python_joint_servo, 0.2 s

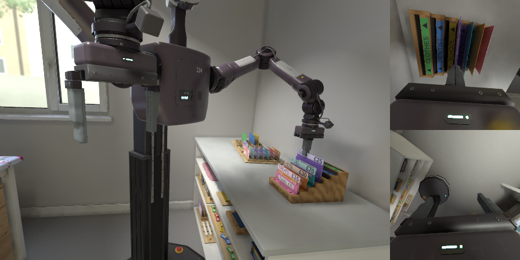R joints 18 135 -9 130 -68 40 127, 318 -383 1135, 0 0 -100, 0 -100 0, 110. L joints -43 128 15 98 -52 22 84, 466 420 954, 0 0 -100, -67 -75 0, 0. Torso joints 761. Base. Camera 605 -542 1198, -62 76 -19, 77 64 4
right.servo_j([0.311, 2.362, -0.152, 2.271, -1.190, 0.705, 2.220])
right.gripper.move(0.110)
left.servo_j([-0.749, 2.238, 0.262, 1.709, -0.909, 0.388, 1.459])
left.gripper.move(0.000)
torso.move(0.761)
base.move(0.000, 0.000, 0.000)

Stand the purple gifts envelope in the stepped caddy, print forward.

right.servo_j([0.305, 2.363, -0.145, 2.270, -1.190, 0.706, 2.224])
left.servo_j([-0.801, 2.238, 0.270, 1.691, -0.875, 0.370, 1.462])
